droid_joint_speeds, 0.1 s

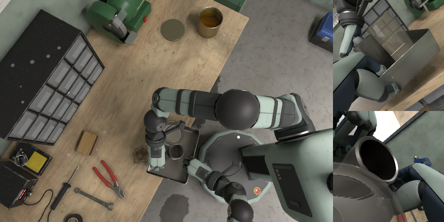R joints 137 3 -28 101 -66 -23 -60, 484 -190 131, 3 7 -100, 27 96 7, 17, tips 13 23 104, 18 53 105, 3 52 105, -11 47 102. L joints 96 8 84 123 48 48 -30, 377 -158 107, 14 -37 -92, -71 61 -36, 0, tips 12 -27 104, 18 -41 105, 3 -37 101, -10 -35 99. Torso joints 738. Camera 474 -184 965, -7 -19 -98, -96 27 2

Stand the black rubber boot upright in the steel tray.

[0.00, 0.00, 0.00, 0.00, 0.00, 0.00, 0.00, 0.79, 0.000, 0.000, 0.000, -0.010, 0.013, 0.000, 0.000, 0.000, 0.000, 0.000, 0.011, 0.000, 0.00, 0.00, 0.00, 0.00, 0.00, 0.00, 0.00, 1.00, 0.000, 0.000, 0.000, 0.000, 0.000, 0.000, 0.000, 0.000, 0.000, 0.000, 0.000, 0.000, 0.000]
